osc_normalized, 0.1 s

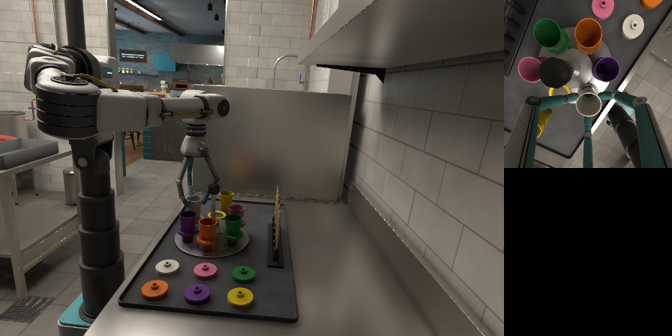R 419 -171 110, -1 0 -100, -100 -2 1, 43, tips 0 -27 199, 25 15 199, -24 14 199. Base. Camera 640 -1026 462, -6 96 -26, 100 8 6

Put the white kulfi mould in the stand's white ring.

[0.001, -0.001, -0.019, 0.000, 0.000, 0.000, 0.68, 0.000, 0.000, 0.000, 0.000, 0.000, 0.000, 0.000, 0.000, 0.000, 0.000, 0.000, 0.000]
